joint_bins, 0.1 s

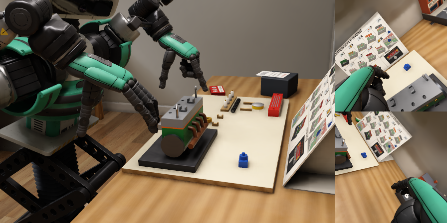R joints 122 93 -76 107 107 -83 -12, 459 -398 1027, 0 1 -100, 87 50 1, 96, tips 15 -12 123, 21 106 124, 4 106 125, -13 107 122, -28 104 102. L joints 149 21 -103 113 92 -78 91, 455 -36 996, -2 1 -100, -100 0 2, 71, tips 15 11 123, 16 -105 124, 6 -44 75, -10 -40 66, -21 -39 59. Torso joints 142. Base. Camera 759 -907 1256, -35 87 -34, 93 36 -6

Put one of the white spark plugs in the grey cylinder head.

128 128 128 128 128 128 128 255 128 128 128 128 128 128 128 128 128 128 128 128 128 128 128 130 133 130 128 130 125 123 138 128 125 127 128 131 127 128 128 128 128 128 128 128 128 128 128 128 128 128
